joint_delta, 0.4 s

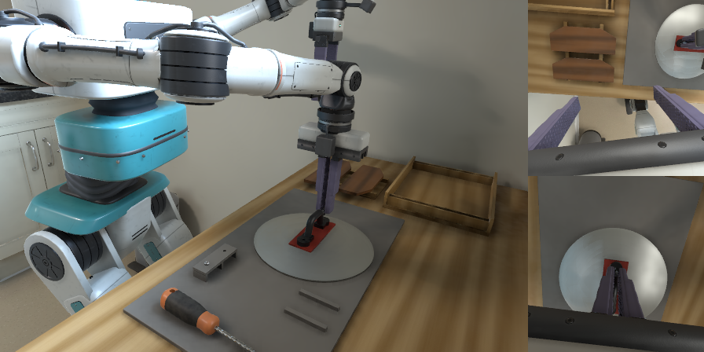R joints 91 2 -97 68 -87 84 -12, 501 32 77, 0 0 -100, 98 -22 0, 8. L joints 125 51 -106 102 114 -98 49, 431 256 275, 0 0 -100, 0 -100 0, 128. Torso joints 323. Base. Camera 600 -634 416, -31 87 -39, 94 35 3

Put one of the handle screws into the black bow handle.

R483498490498488484501492 B500500500
